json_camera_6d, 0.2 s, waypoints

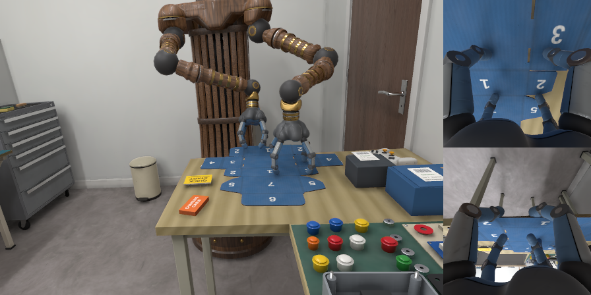R 148 -8 1317, 1 99 -15, 59 -13 -80, 78, tips 0 -50 180, 48 -1 179, 0 47 179, -48 0 179. L 270 66 1100, 8 95 31, 79 -25 57, 144, tips 0 82 178, 80 -2 179, 0 -81 179, -82 0 179. Base. Camera 440, -8 -95 -31
{"right": {"position": [0.148, -0.008, 1.317], "rotation": [0.806, 0.081, 0.586, 0.592, -0.126, -0.796], "gripper": 0.078, "thumb": [0.000, -0.050, 0.180], "index": [0.048, -0.001, 0.179], "middle": [0.000, 0.047, 0.179], "ring": [-0.048, 0.000, 0.179]}, "left": {"position": [0.270, 0.066, 1.100], "rotation": [-0.615, -0.197, 0.764, 0.785, -0.246, 0.568], "gripper": 0.144, "thumb": [0.000, 0.082, 0.178], "index": [0.080, -0.002, 0.179], "middle": [0.000, -0.081, 0.179], "ring": [-0.082, 0.000, 0.179]}, "base": [0.000, 0.000, 0.000]}

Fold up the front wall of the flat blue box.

{"right": {"position": [0.143, -0.032, 1.283], "rotation": [0.808, 0.047, 0.588, 0.589, -0.100, -0.802], "gripper": 0.076, "thumb": [0.000, -0.048, 0.179], "index": [0.048, 0.000, 0.179], "middle": [0.000, 0.048, 0.179], "ring": [-0.048, 0.000, 0.179]}, "left": {"position": [0.271, 0.078, 1.104], "rotation": [-0.608, -0.201, 0.768, 0.791, -0.245, 0.561], "gripper": 0.144, "thumb": [0.000, 0.082, 0.178], "index": [0.080, -0.001, 0.181], "middle": [0.000, -0.081, 0.179], "ring": [-0.090, -0.005, 0.179]}, "base": [0.000, 0.000, 0.000]}
